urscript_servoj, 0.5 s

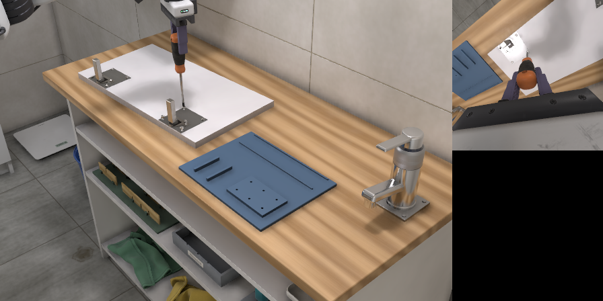R joints -59 106 94 60 75 94 -4, 806 308 197, 0 1 -100, -4 100 1, 31. Torso joints 609. Camera 481 -944 778, 27 78 -57, 94 -35 -4
servoj([-1.0352, 1.8438, 1.6390, 1.0556, 1.3057, 1.6475, -0.0640])
rq_move(183)
set_torso([0.609])

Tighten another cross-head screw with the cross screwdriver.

servoj([-1.0522, 1.8058, 1.5700, 1.0891, 1.3644, 1.6789, 1.0960])
rq_move(205)
